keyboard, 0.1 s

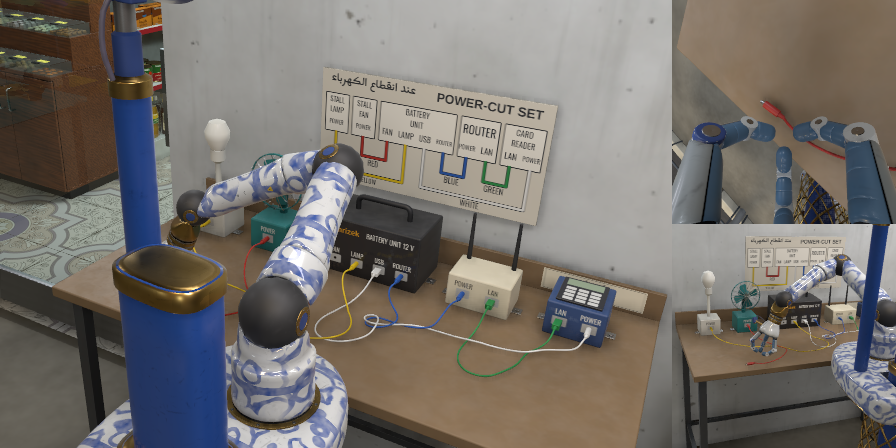R -358 845 1372, -38 91 16, 85 41 -34, 23, tips 0 -19 133, 17 10 133, -17 10 133. Base. Camera 894, 2 43 90, 100 -4 0

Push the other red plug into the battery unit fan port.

> a1 f2
